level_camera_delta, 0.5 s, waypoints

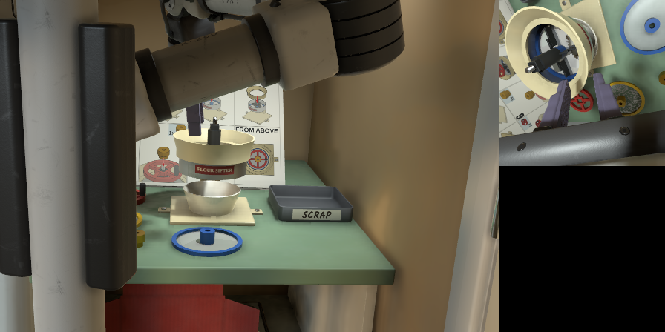R -79 179 980, 6 93 37, -2 37 -93, 30. Base. Camera 1221, 1 25 97, 100 -6 0

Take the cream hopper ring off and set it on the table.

R518540504505510504500 B500500500
